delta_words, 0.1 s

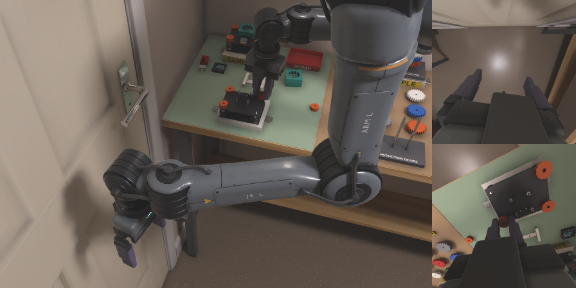R 128 785 946, 0 100 0, -88 0 48, 23. L -146 782 475, 0 100 0, 47 0 88, 94. Base. Camera 852, 0 72 69, 100 0 0

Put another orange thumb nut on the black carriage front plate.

R down 1 near 1 cw 30 close 5 L right 0 B500500500
